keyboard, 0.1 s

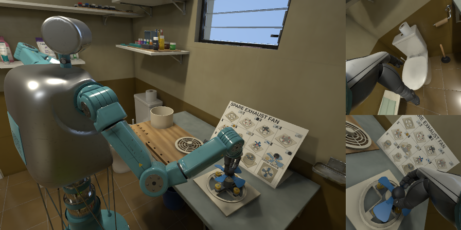R 264 514 584, -1 100 -1, 69 1 72, 43, tips 15 18 124, 24 75 125, 6 76 125. L -540 470 1222, 0 100 0, -28 0 -96, 96, tips 15 12 123, 21 -106 124, 4 -106 125. Base. Camera 627, 2 42 91, 100 -4 0

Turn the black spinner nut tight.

R> d1 q11 x6 thumb 1 6 0 index 0 -4 0 middle 0 -4 0
